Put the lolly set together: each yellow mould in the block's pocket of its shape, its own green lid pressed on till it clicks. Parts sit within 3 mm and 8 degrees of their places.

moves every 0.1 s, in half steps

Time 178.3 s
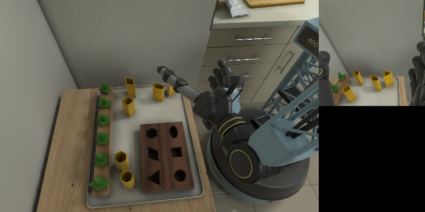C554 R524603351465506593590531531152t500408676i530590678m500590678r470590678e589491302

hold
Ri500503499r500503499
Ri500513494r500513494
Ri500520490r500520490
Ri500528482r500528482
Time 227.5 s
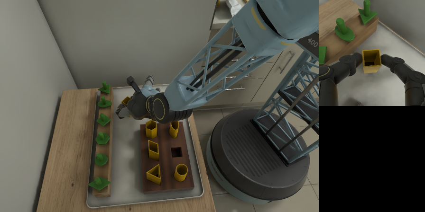C554 R473655364448566554570496571031t500471676i530624657m500525678r470624657e564508314

Rt500509497i500493506m500483494r500493506
Rt500512496m500481493
R500496500i500492506r500492506
R500474500t500513496i500492506m500482494r500492506
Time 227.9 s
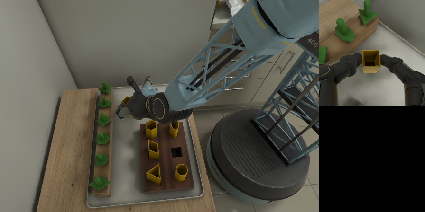C554 R473654364448566554570496571027t500472675i530616664m500522677r470616664e564508315

R504446499500498500500i500492506r500492506
R513420489500494500500i500492505r500492505
R523406477500488500500i500492505r500492505e557418511
R538410458502480499500i500492505r500492505
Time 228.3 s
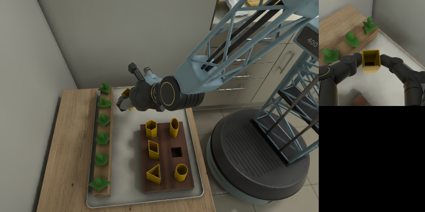C554 R476637360445567550565496576027t500472675i530607670m500522677r470606670e572494317

R552424445502472499500i500492505r500492505
R561446435500466500500i500492504r500492504
R567464428500464500500
R569480426500462500500
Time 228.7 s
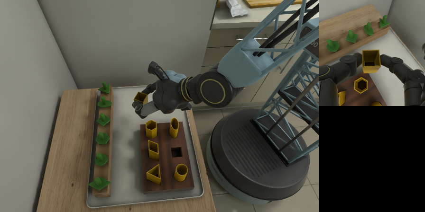C554 R489626344434566535543496590027t500472675i530598675m500522677r470597675e588479317

R569490426500462500500i500496502r500497501
R567500428500462500500
R567508426500462500500
R563524428500462500500
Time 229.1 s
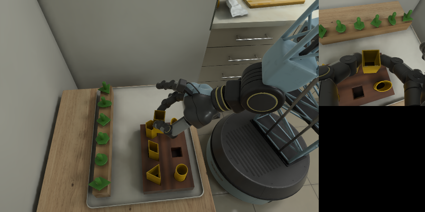C554 R504627328427566515516495599027t500472675i530595677m500522677r470595676e594472321

R557540436498466501500
R539552456498476501500
R520552478499488498500
R506534493499494498500
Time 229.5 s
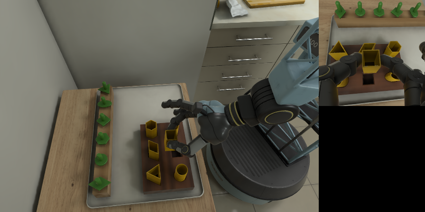C554 R511637319425566504501495600027t500472675i530594677m500522677r470595676e589477319

R502512499
hold
R500500500
R503502501
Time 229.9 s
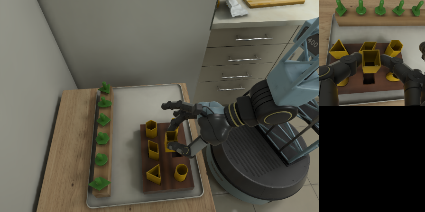C554 R511638319425566503500496600027t500472675i530594677m500522677r470595676e588478319

R520506501
R537514501498500501500
R533532498
R520550501
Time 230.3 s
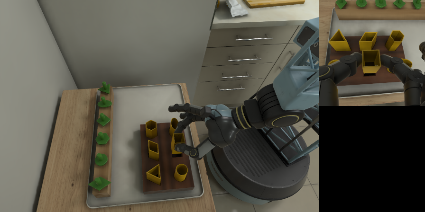C554 R517643319425566502500496600027t500472675i530594677m500522677r470595676e586480317

R506552500
R500544500e475542477
R500538500e478536480
R500534500e480534486
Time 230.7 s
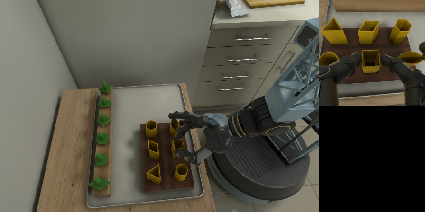C554 R518652319425566503500496600027t500472675i530594677m500522677r470595676e581490312

R500522500e486520492
Re495508498
hold
hold
R500500500t500509497m500486495
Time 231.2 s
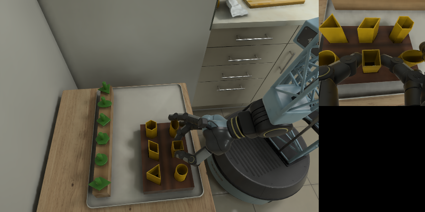C554 R518654319425566502500497600027t500472675i530594677m500522677r470595676e579492311

Rt500503499m500495499
R500498500t500499500m500501500
hold
Rt500499500
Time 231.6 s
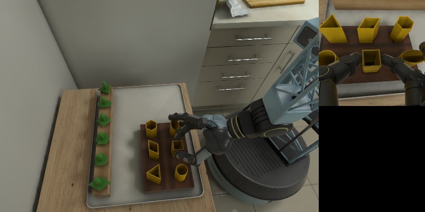C554 R518654319425566502500496600030t500471675i530594677m500525678r470595676e579492311

R500498500t500499500m500500499
R500488500t500497500m500502500
R501476502t500494500i500510495m500507500r500510495
R501464502t500494500i500517491m500508500r500517491
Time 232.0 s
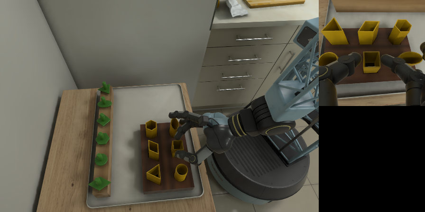C554 R518650319425566502500497600037t500467675i530599675m500528677r470599674e580490312

R500460500t500496501i500523486m500506501r500517490
R500474500t500499501i500519487r500516489
R500490500i500513490r500514489
Rt500501500i500508493r500511492
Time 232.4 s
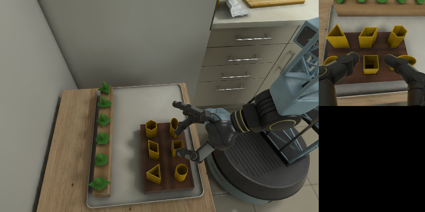C554 R518645319425566502500497600044t500465676i530620661m500533678r470619661e584484315

Ri500505496r500507494
R498500501t500502500i500503497m500498500r500503497
R480494503t500506500m500495500e500496504
R458488507t500506499i500499501m500492498r500502498e498494511
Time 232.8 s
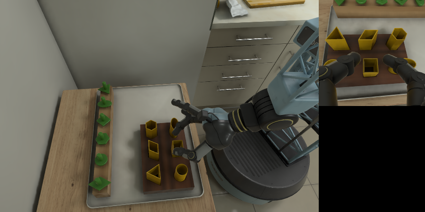C554 R515645319425566503500496600039t500468676i530624657m500530678r470620661e584484315

R433490510500502500500t500501500i500501499m500499500r500505496
R414496510t500501500m500499500
R403498510501502502500t500507498i500497503m500491498r500502498
R402498511501502502500t500501500i500501500m500500501r500502498
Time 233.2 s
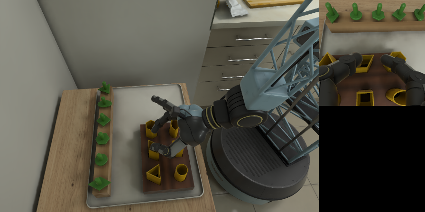C554 R496644322425566504502496600029t500472675i530624658m500524677r470623658e579485319

R402498513501504502500t500504499i500499501m500496499r500500499
R400500513t500498501i500501499m500504501r500502498
R400500513501502502500r500501499e470528505
R400498513501502502500i500503497m500503501e472530500
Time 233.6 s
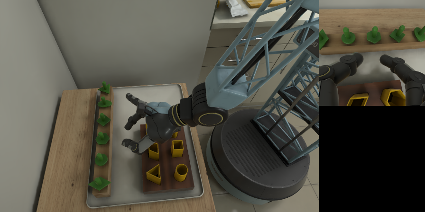C554 R475644325424565506504495600031t500471676i530622659m500526678r470625657e572491321

R406498511501502502500e471530502
R411500512501502502500e472532504
R426500508501502502500e476528505
R444498506501502502500e482520502
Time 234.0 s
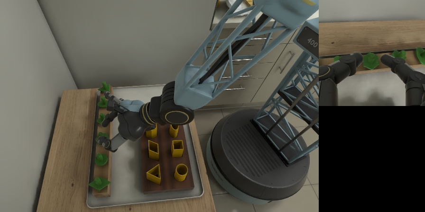C554 R457644327424564508506494600032t500471676i530622659m500527678r470625657e566497322

R472498504i500504496e490510502
R492500501e496504501
hold
hold
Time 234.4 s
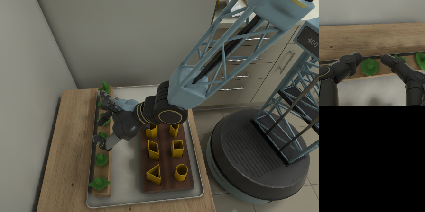C554 R455644327424564508506494600032t500471676i530622659m500527678r470625657e565498322

R502518499t500502500i500502498m500498500
R502534499t500505500m500495500
R500536500
R500526500t500505500i500503497m500495500
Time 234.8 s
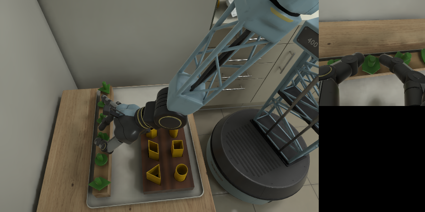C554 R455650327424564509506494600025t500475676i530621660m500523678r470625657e563502321

R500514500t500505500m500495500
Rt500505500m500495500
Rt500505500m500495500
Rt500505500m500495500
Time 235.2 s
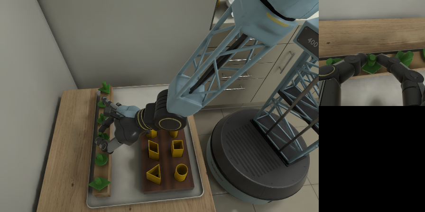C554 R455651327424564508506494600014t500480676i530620661m500517678r470625657e562504321

Rt500505500m500495500
Rt500502500m500498500
Rt500507497i500503498m500488495r500497503
Rt500514494i500499501m500477489r500493506
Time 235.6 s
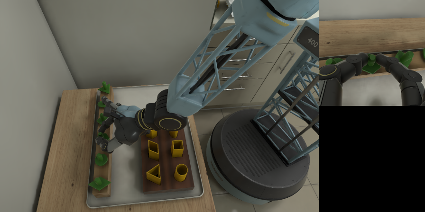C554 R455651327424564508506494600010t500482676i530621660m500515678r470624658e562504321

R500496500t500520490i500495504m500469483r500493506
R500474500i500492506m500470484r500492506
R500450500t500520491i500492506m500470485r500492506
R500428500t500519492i500492506r500492506
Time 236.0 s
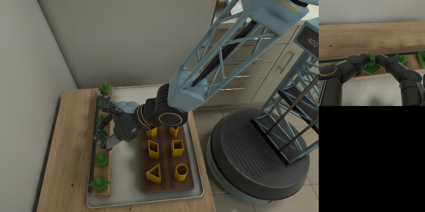C554 R455644327423564508506494600007t500484675i530614666m500514677r470614665e564500322

R503416501i500492505r500492505
R512412504502494499500i500492505r500492505
R528418507500488500500r500492505
R548436514500480500500i500494503r500492505
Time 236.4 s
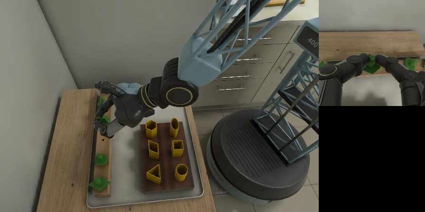C554 R459626328423564504500494600007t500484675i530605671m500514677r470605671e572485328

R565452521500472500500i500494503r500492505
R576470521500466500500e512438607
R580484522499462498500i500494503r500497501e506450604
R582496521499462498500
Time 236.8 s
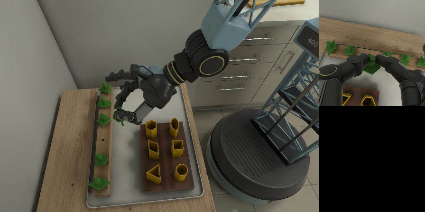C554 R475620332425564486476493597007t500484675i530599675m500514677r470598675e576472348

R580502520497464499500
R565514514497470499500i500497501r500497501
R544520509497478499500
R522518502
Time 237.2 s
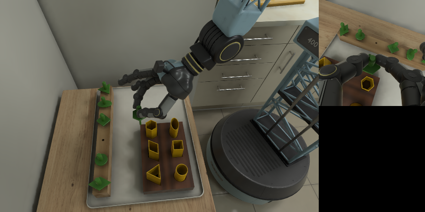C554 R488623335429564472459493591007t500484675i530595676m500514677r470595676e574469362

hold
hold
R498500501500498500500
hold
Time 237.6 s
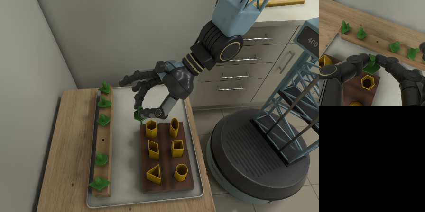C554 R488623335429564471457494590007t500484675i530595676m500514677r470595676e574469364

hold
R524506508500502500500
R544516516502504499500
R542544515502504499500
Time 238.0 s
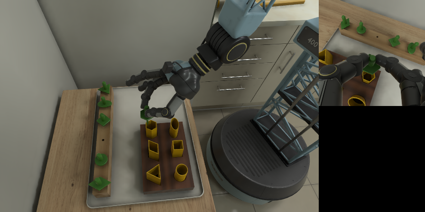C554 R494626337429564472459493591007t500484675i530595676m500514677r470595676e574469363

R524572508
R508580505502502499500e444562469
R503564503
R504542499
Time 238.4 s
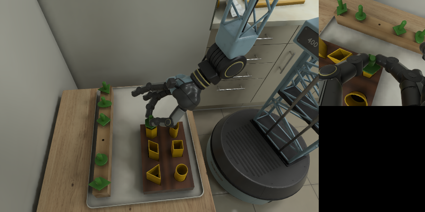C554 R496641338429565474460493591007t500484675i530595676m500515677r470595676e563480358

R500530500
R500524500
R500522500
hold
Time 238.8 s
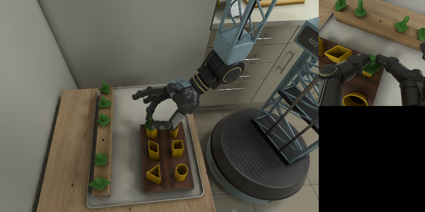C554 R496644338428564474460492591007t500484675i530595676m500515677r470595676e560485357

hold
R502514499
hold
R500512500t500514494m500476489
R500506500t500505498m500491497
